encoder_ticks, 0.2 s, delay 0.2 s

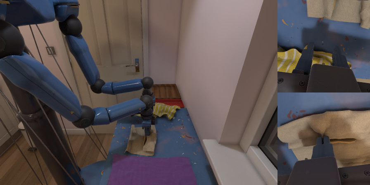R joints -32 19 71 0 -90 35, 478 36 862, 0 0 -100, -5 -100 0, 2. L joints -6 8 94 0 -102 -88, 483 177 907, 0 0 -100, -100 5 0, 41. Torso joints 790. Base. Camera 494 -612 1504, -7 87 -48, 100 6 -5
1680,2264,2854,2047,1029,2450,2,1985,2138,3120,2048,886,1052,41,790,0,0,2048

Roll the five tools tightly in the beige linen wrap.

1666,2236,2897,2047,1014,2463,3,1985,2138,3120,2048,886,1052,41,790,0,0,2048
